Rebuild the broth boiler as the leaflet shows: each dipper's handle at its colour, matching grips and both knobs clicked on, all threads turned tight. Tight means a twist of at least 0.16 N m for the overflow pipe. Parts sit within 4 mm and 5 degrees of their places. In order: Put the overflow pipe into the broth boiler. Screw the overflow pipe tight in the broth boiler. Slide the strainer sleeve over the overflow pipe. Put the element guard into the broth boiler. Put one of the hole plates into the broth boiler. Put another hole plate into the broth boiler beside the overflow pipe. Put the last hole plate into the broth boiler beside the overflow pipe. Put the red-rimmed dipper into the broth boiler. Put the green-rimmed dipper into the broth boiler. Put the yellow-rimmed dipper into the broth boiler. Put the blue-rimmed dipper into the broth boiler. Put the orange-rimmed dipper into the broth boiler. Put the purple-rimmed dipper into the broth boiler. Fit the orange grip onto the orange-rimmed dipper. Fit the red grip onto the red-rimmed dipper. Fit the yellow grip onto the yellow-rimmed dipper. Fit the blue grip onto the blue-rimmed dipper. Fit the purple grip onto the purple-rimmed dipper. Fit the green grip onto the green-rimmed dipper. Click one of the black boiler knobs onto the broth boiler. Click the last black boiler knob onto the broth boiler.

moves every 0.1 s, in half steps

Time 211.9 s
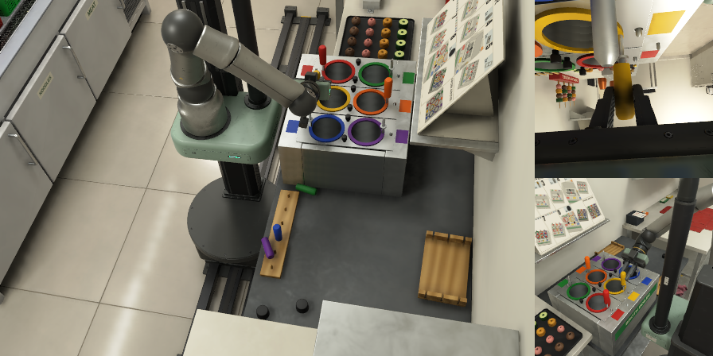C553 R505807568519549585402500522022e428717524

R499518501
R500516503496500501500
R500518503493500501500
R500520503
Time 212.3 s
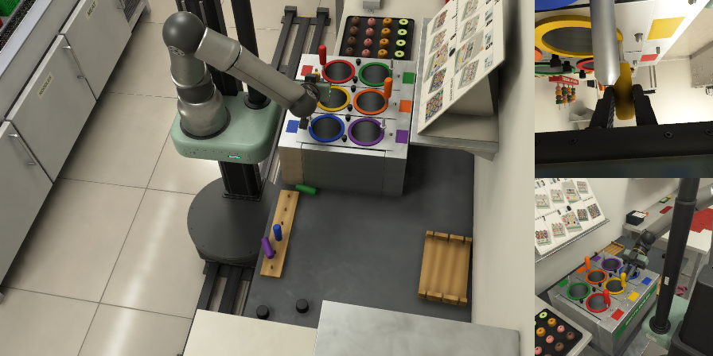C553 R505809568518550585402500521022e429717522

hold
hold
R500508503496500501500
R500500500499500501500
R500496500500500500500
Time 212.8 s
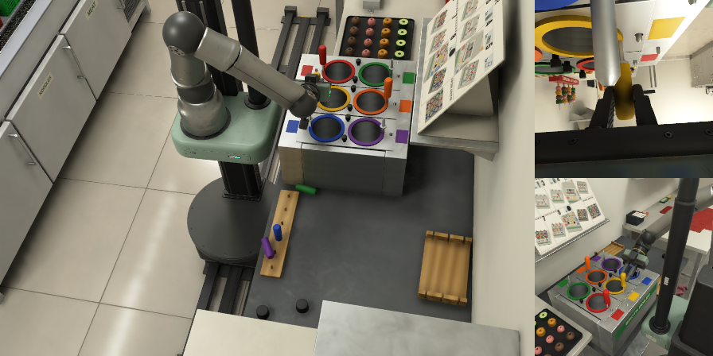C553 R505809568518549585402500521022e428718523

R500492500
hold
hold
hold
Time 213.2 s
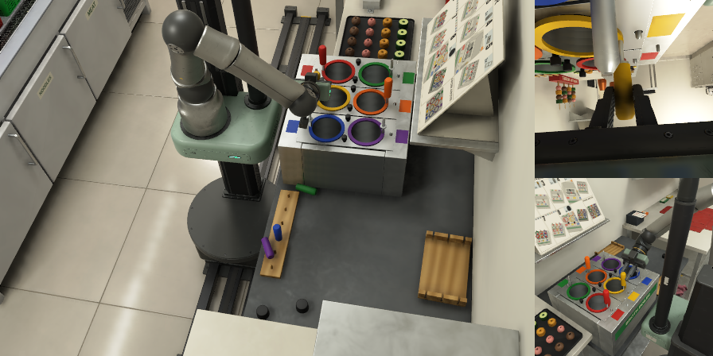C553 R505808568518550585402499521022e428717524

R499504499
R497506500
R497504500
R500502500
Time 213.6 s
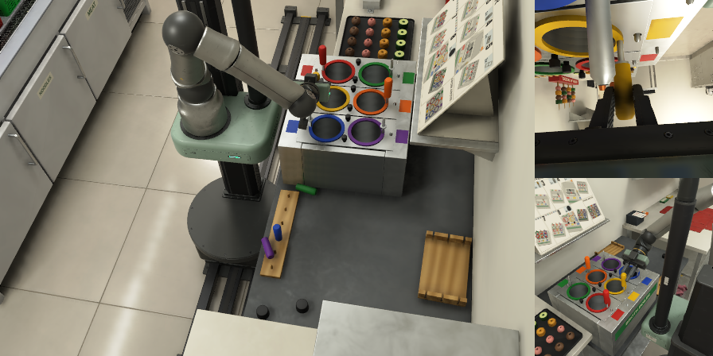C553 R504809568518550585402500521022e428717523

hold
hold
R500500500500500500524
hold
